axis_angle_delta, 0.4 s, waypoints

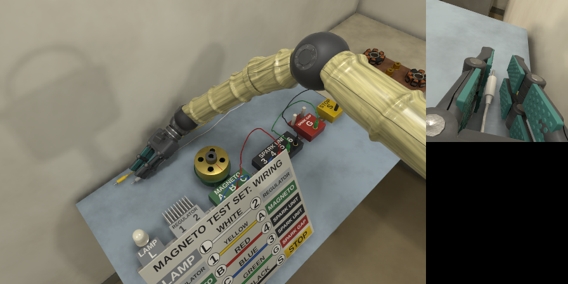R 920 -41 823, 7 92 -38, 100 -7 0, 20. Camera 371 102 1626, 45 -38 -81, -71 -70 -7

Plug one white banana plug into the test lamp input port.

position: 0.0 0.1 -1.5; rotation: -0.29 -0.56 -0.77 0.2
